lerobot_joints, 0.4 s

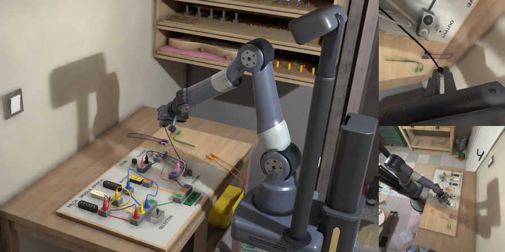R joints 7 26 100 -55 22 -90, 576 -130 170, 59 -38 -72, 70 69 21, 11. Torso joints 508. Base. Camera -272 1505 1035, 37 -82 -43, -90 -43 5
{"j1.pos": 6.9, "j2.pos": 26.2, "j3.pos": 99.9, "j4.pos": -55.3, "j5.pos": 21.8, "j6.pos": -90.2, "grip.pos": 10, "t1.pos": 508.1, "forward.pos": 0.0, "left.pos": 0.0, "turn_left.pos": 0.0}

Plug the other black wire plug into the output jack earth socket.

{"j1.pos": 8.1, "j2.pos": 25.8, "j3.pos": 96.3, "j4.pos": -32.0, "j5.pos": 27.3, "j6.pos": -92.1, "grip.pos": 0, "t1.pos": 508.1, "forward.pos": 0.0, "left.pos": 0.0, "turn_left.pos": 0.0}
